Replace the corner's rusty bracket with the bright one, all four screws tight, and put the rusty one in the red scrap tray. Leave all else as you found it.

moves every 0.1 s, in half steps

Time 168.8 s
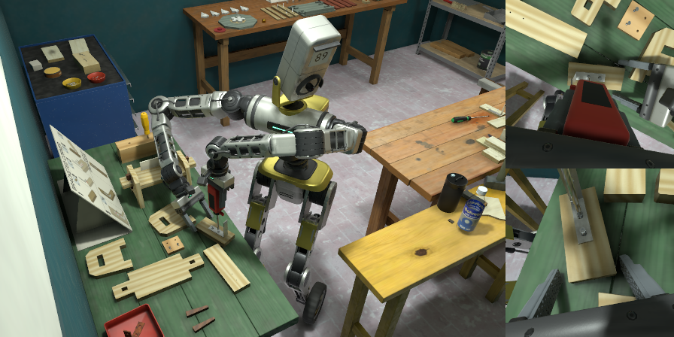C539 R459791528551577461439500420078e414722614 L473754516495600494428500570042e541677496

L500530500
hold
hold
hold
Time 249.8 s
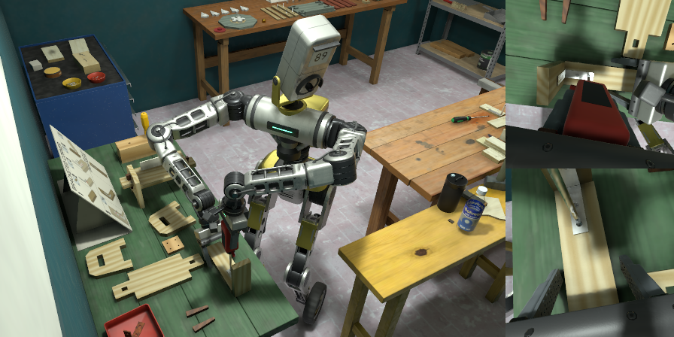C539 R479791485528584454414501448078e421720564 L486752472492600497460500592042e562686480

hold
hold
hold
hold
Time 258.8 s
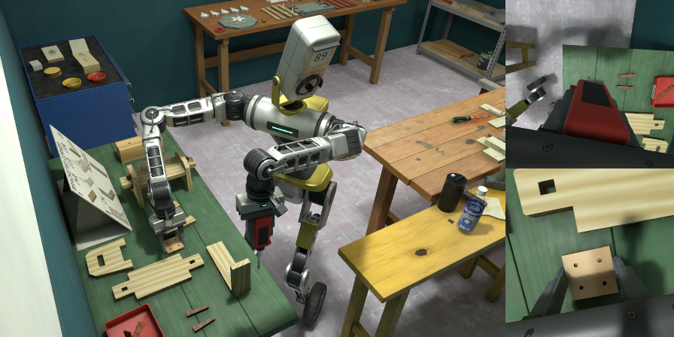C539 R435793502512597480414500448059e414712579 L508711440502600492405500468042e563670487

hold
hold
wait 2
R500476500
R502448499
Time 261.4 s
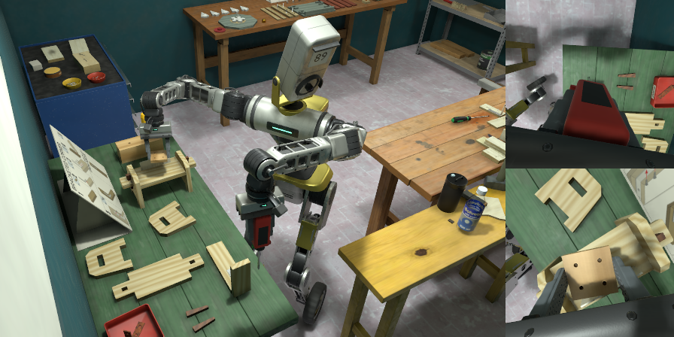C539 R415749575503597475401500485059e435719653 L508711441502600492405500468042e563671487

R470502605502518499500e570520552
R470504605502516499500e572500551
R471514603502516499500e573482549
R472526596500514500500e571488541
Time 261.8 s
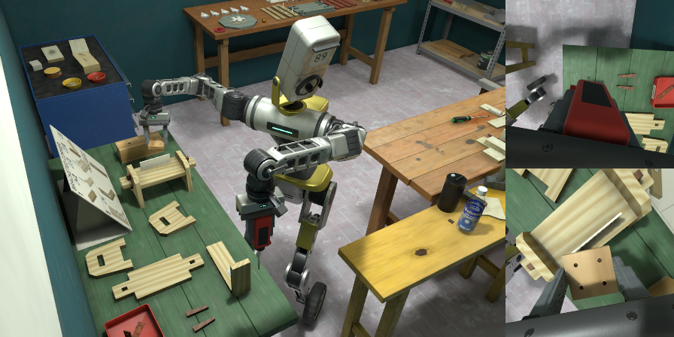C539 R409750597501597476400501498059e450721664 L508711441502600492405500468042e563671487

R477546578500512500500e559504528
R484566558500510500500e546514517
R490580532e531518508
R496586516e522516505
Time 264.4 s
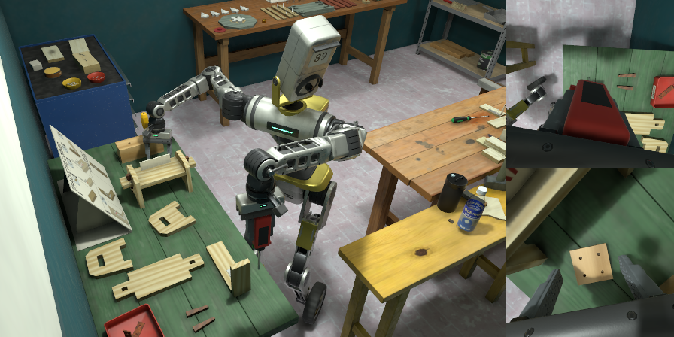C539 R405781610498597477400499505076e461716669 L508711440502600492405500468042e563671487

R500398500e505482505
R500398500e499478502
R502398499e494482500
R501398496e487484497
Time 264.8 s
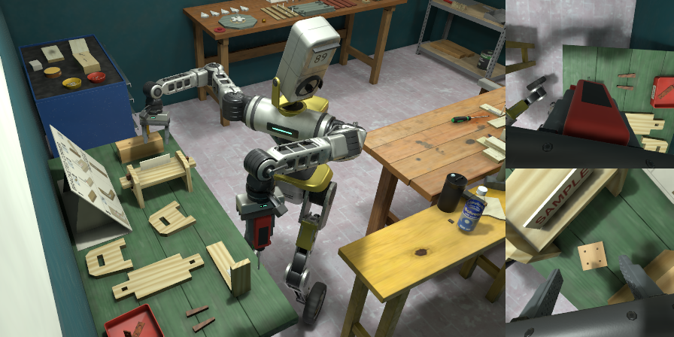C539 R405757610498597477400499505076e461712669 L508711440502600492405500468042e563671487

R507404481e475482490
R516416460
R526444435
R534474417
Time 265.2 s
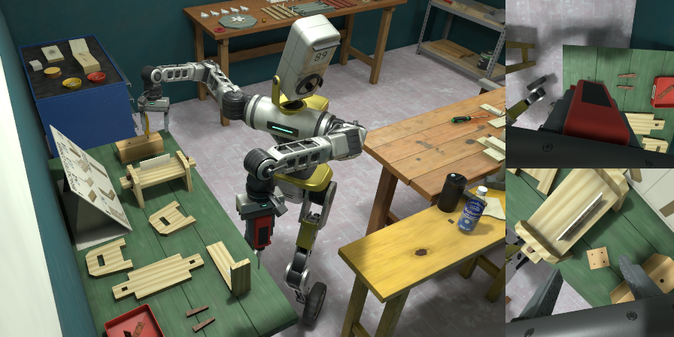C539 R409740602498597477400499505076e455708667 L508711441502600492405500468042e563670487

R537490407
R539496407
R539498407e435498457
R537500412
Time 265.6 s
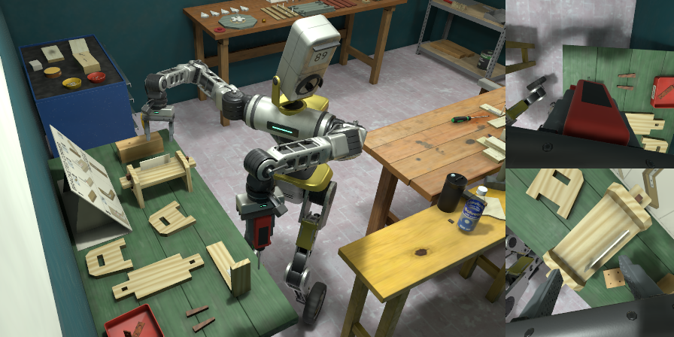C539 R417739583498597477400500505076e442706660 L508711440502600492405500468042e563670487

R522500444
hold
R500500500
hold
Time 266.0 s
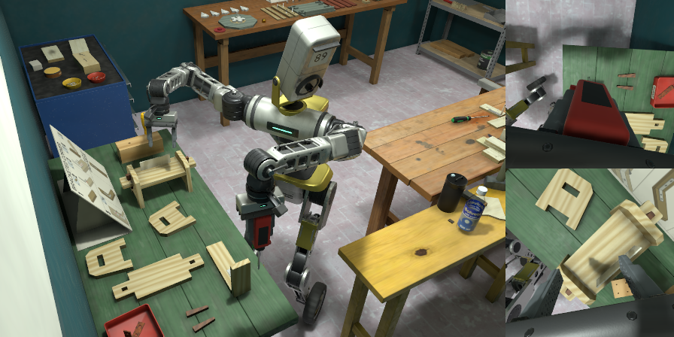C539 R420739575498597477400500505076e437706655 L508711440502600492405500468042e563671487

hold
hold
B498500497
B493500489
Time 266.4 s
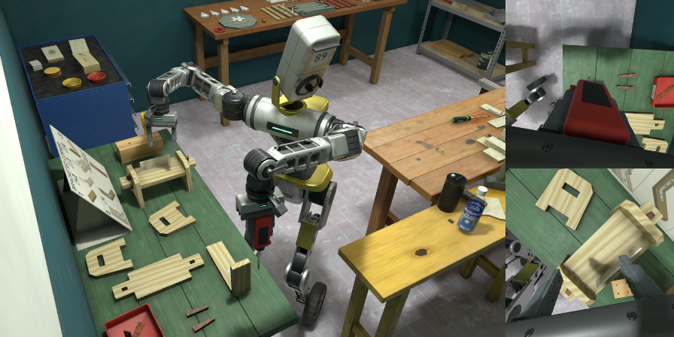C539 R420739576498597477400500506076e437706656 L507711441502600492405500468042e563671487

B485500476
R501498504 L499496504 B476501463
B468501452
R501498504 L499494504 B462502442
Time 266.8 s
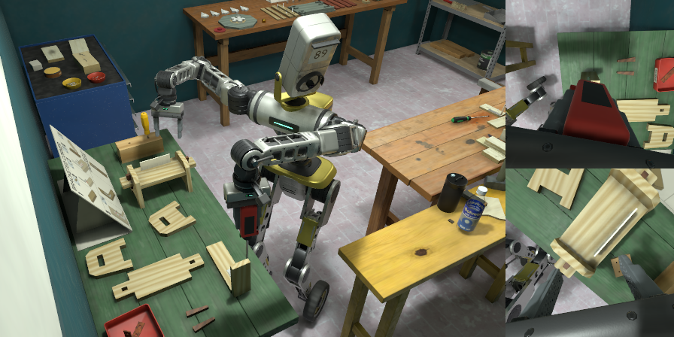C539 R424739596496597477401500515076e449706674 L498711453502600492403500478042e558671494

R501500504 B457503434
B453503428
L501498502 B451503424
B450504422
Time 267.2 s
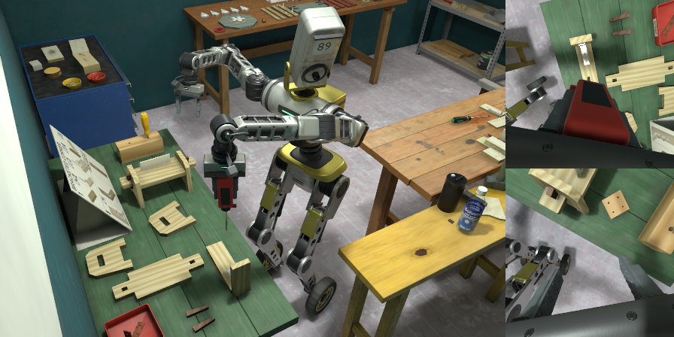C539 R439739636491597478407500536076e481706707 L482711481500600491400500498042e549671509

B450504422
B451504424
B454503429
B459502436
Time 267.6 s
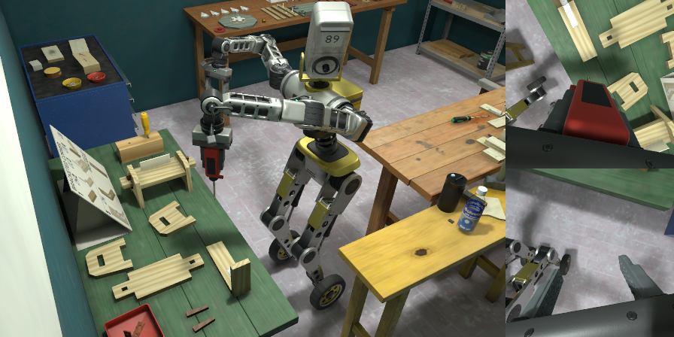C539 R462739671487597480415500553076e521706735 L472711510498600492402500518042e543671526

L501498498 B465502445
B471502455
B478501466
B486500478
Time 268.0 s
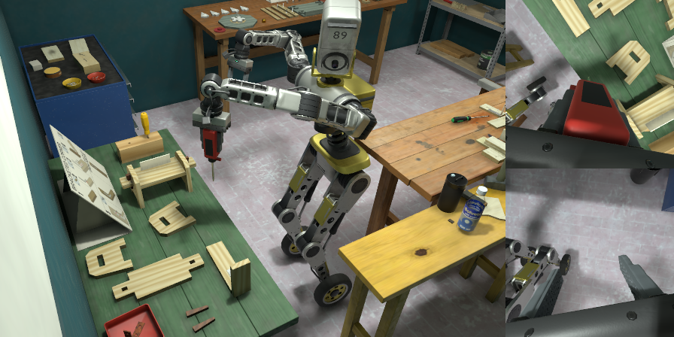C539 R484739694484597482425500566076e549706747 L470711534497600492406500533042e542671537

R498500499 L499500498 B495500490
R497500497 L501500496 B504500492
B513499484
L498500501 B521499470
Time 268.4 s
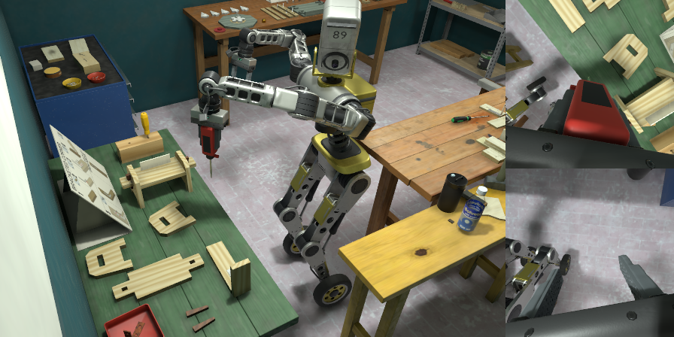C539 R487738698483597483428500569076e553706748 L466711539496600492407499537042e538671538

L495498505 B529499457
R499502502 B536498446
L498500501 B543498438
L499500502 B548497431
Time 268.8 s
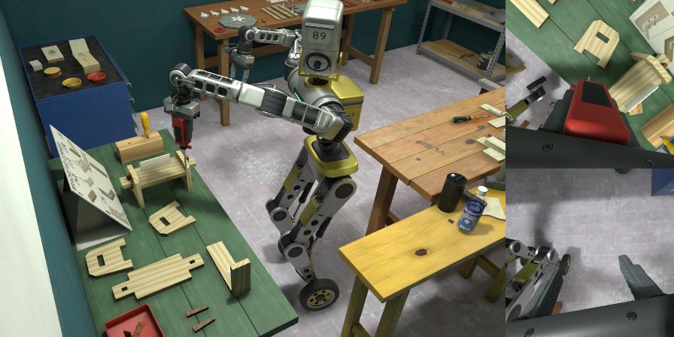C539 R485739708481597486439500579076e557706747 L440711554495600493414499551042e511671542

R501500502 B552497425
L499498502 B553496422
B554496421
B553496423
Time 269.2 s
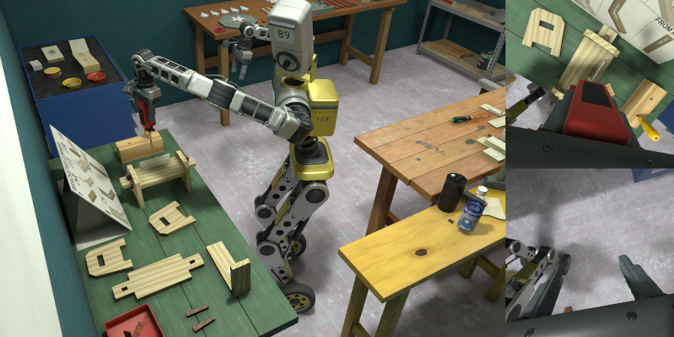C539 R484739721479597490456500590076e564706744 L409711578494600494426500567042e472671555

B551496426
B547497432
B542497439
B535498448
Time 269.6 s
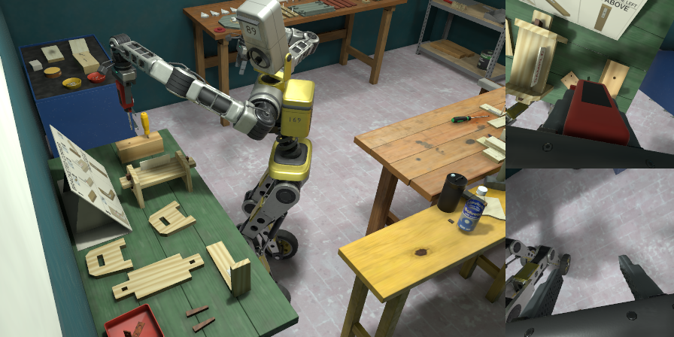C539 R486739736477597495478500598076e569706740 L380711615493600495443500582042e440671574

L503496497 B528499459
R501500498 L503496497 B519500471
R499500498 B511500484
R499500498 L503496495
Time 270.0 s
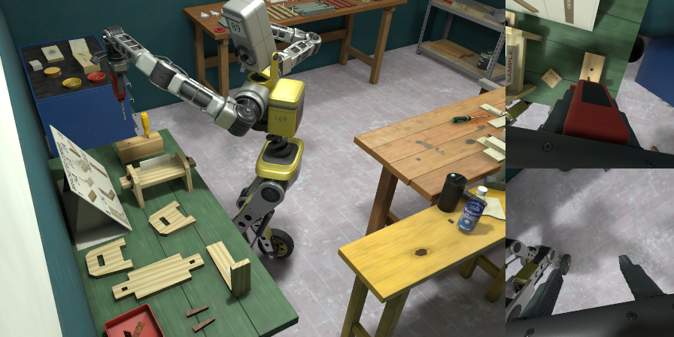C539 R488739741477597497487500599076e570706739 L371711631492600496451500587042e427671585

hold
hold
hold
hold
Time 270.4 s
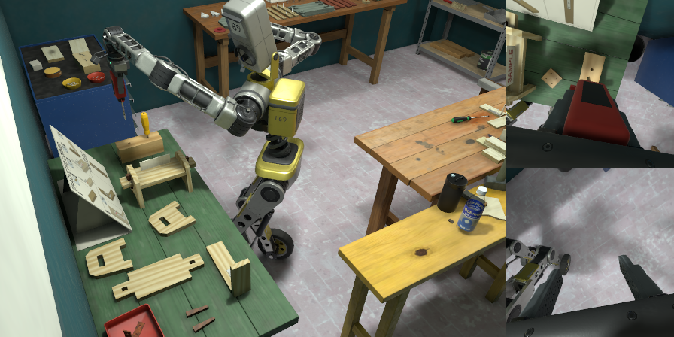C539 R488739741477597497487500599076e570706739 L372711630492600496451500587042e428671584

hold
L500498500
hold
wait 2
L497534505
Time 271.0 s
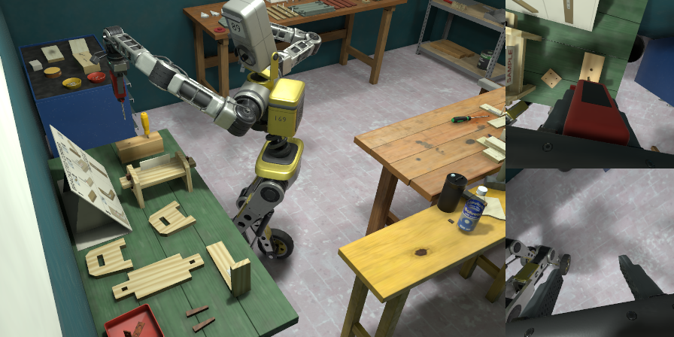C539 R488739741477597497487500599076e570706739 L371711630492600496451500587042e427671584

L494570510
L493588512
L494582510
L498574507e488524495
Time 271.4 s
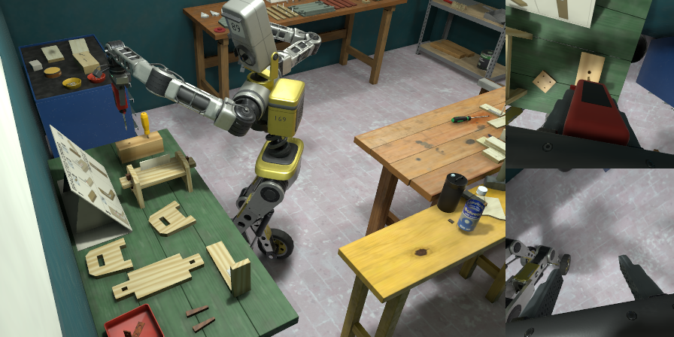C539 R488739741477597497487500599076e570706739 L370727632492600496451500587042e424677582

L499566502e490518494
L501550502e493516496
L502532499e495512495
L502514499e496506499
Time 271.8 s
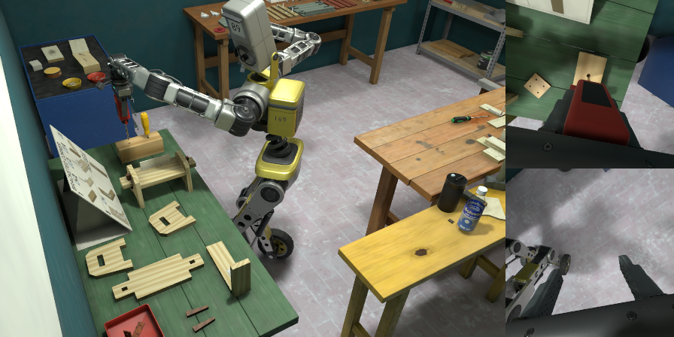C539 R488739741477597497487500599076e570706739 L370738633492600496451500587042e422681581

hold
hold
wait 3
L502496499
hold
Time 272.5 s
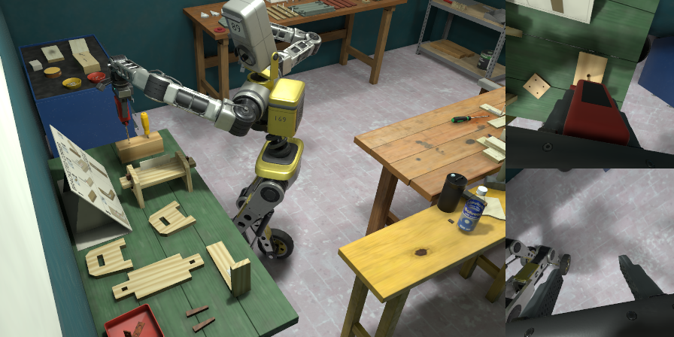C539 R488739741477597497487500599076e570706739 L370739633492600496451500587042e422681581

hold
hold
L498502501
L498508501
L499512502
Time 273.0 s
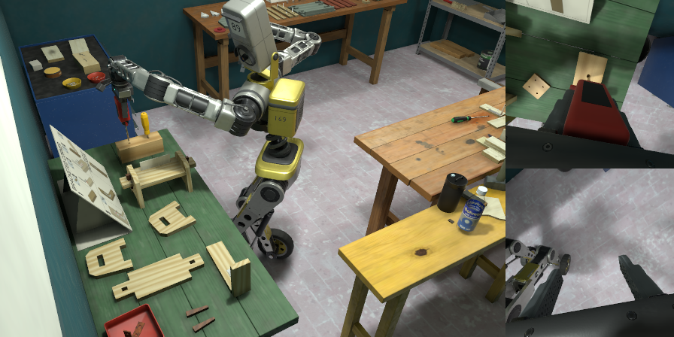C539 R488739741477597497487500599076e570706739 L370740633492600496451500587042e422681581

L500514500
L500518500500502500500
L500526500
L500538500
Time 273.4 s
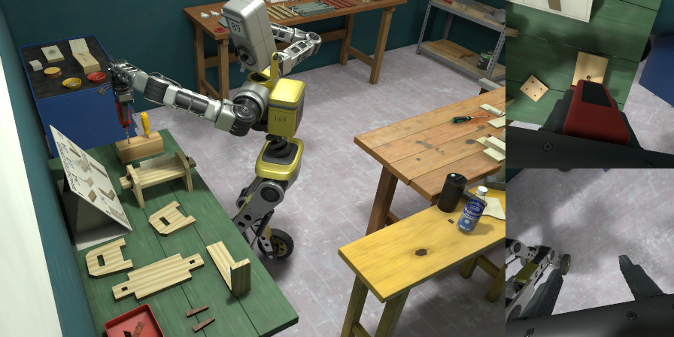C539 R488739741477597497487500599076e570706739 L370745633492600496452500588042e421683581

L500546500
L500550500e493518504
L500548500e495516505
L500532500
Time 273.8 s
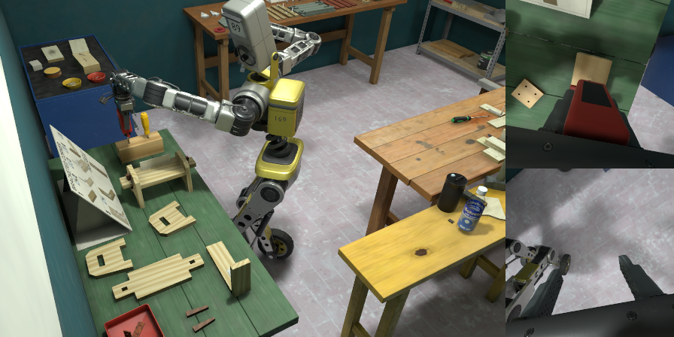C539 R488739741477597497487500599076e570706739 L370755633493600496452500588042e420688581

L500516500
L500504500
L500500500
hold
hold
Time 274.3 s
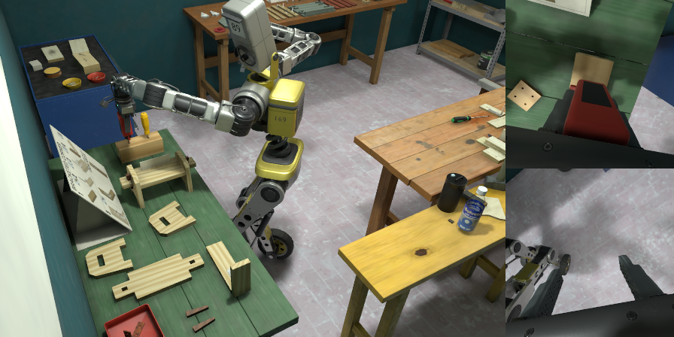C539 R488739741477597497487500599076e570706739 L370758633493600496452500588042e420689581

L500500500500500500536
hold
hold
hold
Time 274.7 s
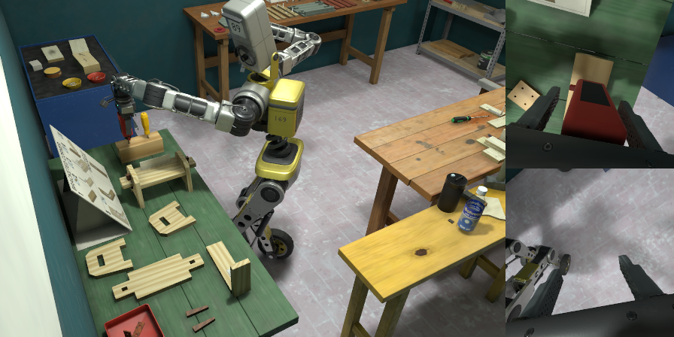C539 R488739741477597497487500599076e570706739 L370758633493600496452500588078e420689581

L502484499
L502454499
L500432500
L500426500
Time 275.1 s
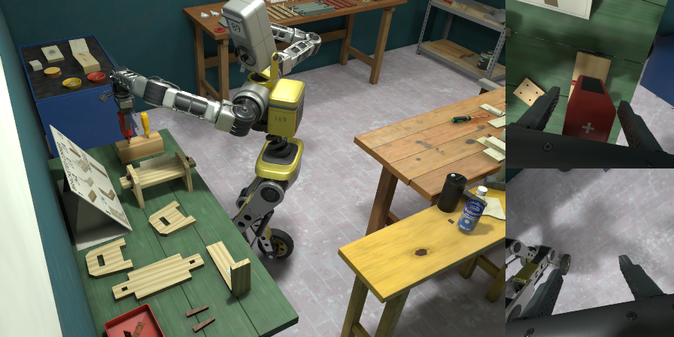C539 R488739741477597497487500599076e570706739 L370750633492600496452500588078e420685581

L500428500
L502428501e511468510
L502428499e513466511
L500426500
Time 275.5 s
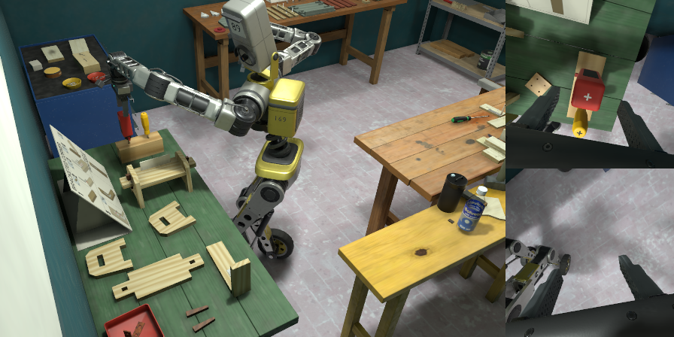C539 R488739741477597497487500599076e570706739 L370734633492600496452500588078e423679582

L500444500
L500472500
hold
hold
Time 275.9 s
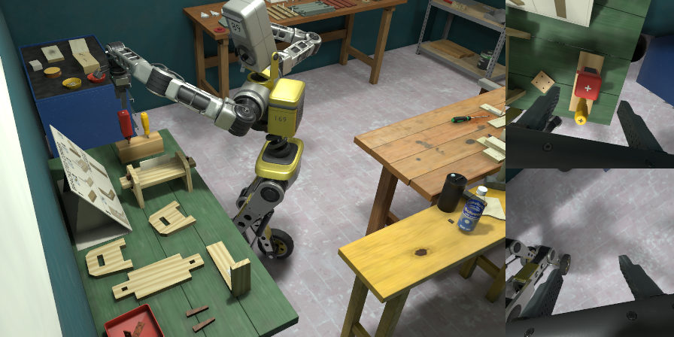C539 R488739741477597497487500599076e570706739 L370727633493600496452500588078e424677583

hold
hold
hold
L498502501
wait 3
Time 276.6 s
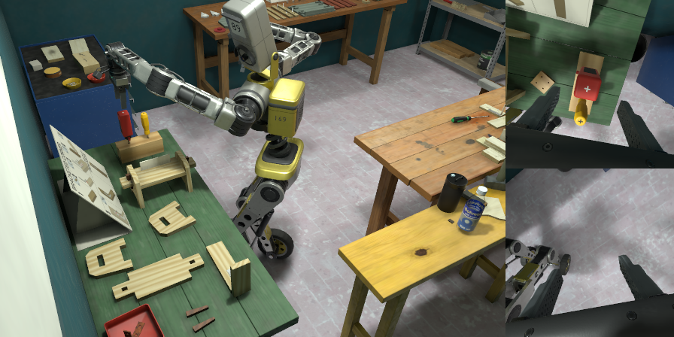C539 R488739741477597497487500599076e570706739 L370727633493600496452500588078e424677583

hold
hold
hold
hold
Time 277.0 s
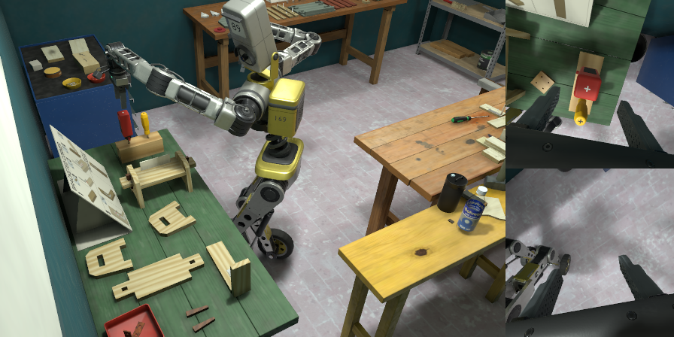C539 R488739741477597497487500599076e570706739 L370727633493600496452500588078e424677583

hold
hold
hold
hold
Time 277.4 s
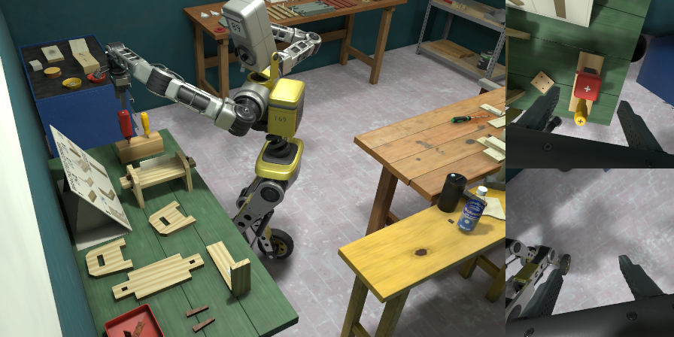C539 R488739741477597497487500599076e570706739 L370727633493600496452500588078e424677583

done
